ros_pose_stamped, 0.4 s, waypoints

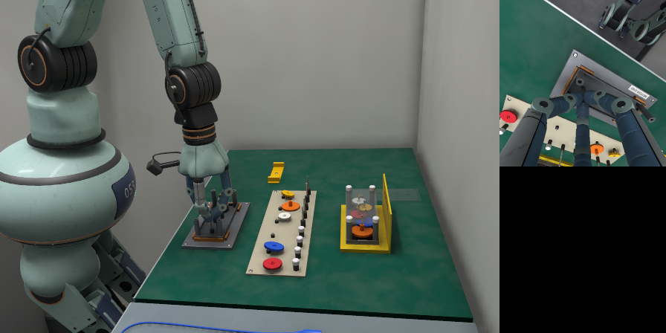R 289 -185 55, 0 -1 -100, 16 99 -1, 3, tips 0 -9 146, 9 5 147, -7 4 147. Base. Camera 426 -980 475, -6 92 -38, 100 3 -8
pose: {position: {x: 0.2890, y: -0.1853, z: 0.0551}, orientation: {x: -0.079, y: -0.997, z: 0.003, w: 0.000}}
gripper: {position: 0.0025}
thumb: {thumb_x: 0.0000, thumb_y: -0.0090, thumb_z: 0.1464}
index: {index_x: 0.0091, index_y: 0.0049, index_z: 0.1466}
middle: {middle_x: -0.0074, middle_y: 0.0042, middle_z: 0.1470}
base: {forward: 0.0000, left: 0.0000, turn_left: 0.000}

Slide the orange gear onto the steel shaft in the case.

pose: {position: {x: 0.2891, y: -0.1853, z: 0.0552}, orientation: {x: -0.079, y: -0.997, z: 0.003, w: 0.000}}
gripper: {position: 0.0144}
thumb: {thumb_x: 0.0000, thumb_y: -0.0150, thumb_z: 0.1464}
index: {index_x: 0.0141, index_y: 0.0079, index_z: 0.1466}
middle: {middle_x: -0.0134, middle_y: 0.0072, middle_z: 0.1470}
base: {forward: -0.0001, left: -0.0001, turn_left: 0.000}
